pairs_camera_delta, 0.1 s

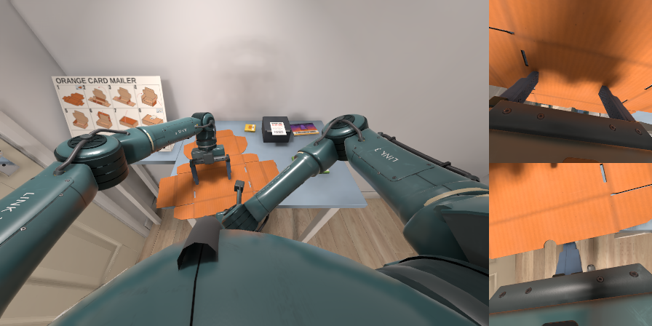R -29 173 544, -9 23 97, 98 -17 13, 0. L -117 58 613, 8 91 40, 98 -15 13, 110. Base. Head -11 49. Camera 516, 0 -66 -75

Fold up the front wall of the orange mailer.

R: position x=-2 y=-17 z=+2 rotation rx=-0.1 ry=-0.2 rz=-0.2 | L: position x=+0 y=+7 z=+7 rotation rx=+0.0 ry=-0.4 rz=-1.0 grip=+1 | base forward=+0 left=+0 turn_left=+0.0 | head pan=-0.1 tilt=-0.1
